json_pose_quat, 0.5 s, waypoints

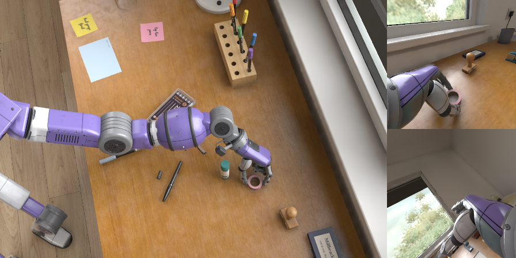R 484 -117 290, 27 96 -1, 88 -24 42, 96, tips 15 -12 123, 21 106 124, 4 106 125, -13 107 122. L 716 472 15, 21 -41 -88, -89 -46 0, 24, tips 16 -19 124, 15 -72 125, 6 -44 66, -10 -41 59. Camera 893 -52 1500, -25 35 -90, 86 52 -4
{"right": {"position": [0.484, -0.117, 0.290], "rotation": [0.297, -0.460, -0.540, -0.639], "gripper": 0.096, "thumb": [0.015, -0.012, 0.123], "index": [0.021, 0.106, 0.124], "middle": [0.004, 0.106, 0.125], "ring": [-0.013, 0.107, 0.122]}, "left": {"position": [0.716, 0.472, 0.015], "rotation": [0.124, 0.828, -0.507, 0.205], "gripper": 0.024, "thumb": [0.016, -0.019, 0.124], "index": [0.015, -0.072, 0.125], "middle": [0.006, -0.044, 0.066], "ring": [-0.010, -0.041, 0.059]}}

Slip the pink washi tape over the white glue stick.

{"right": {"position": [0.484, -0.118, 0.290]}, "left": {"position": [0.708, 0.470, 0.083], "rotation": [0.123, 0.830, -0.502, 0.209], "gripper": 0.008, "thumb": [0.016, -0.027, 0.123], "index": [0.016, -0.065, 0.124], "ring": [-0.010, -0.042, 0.058]}}
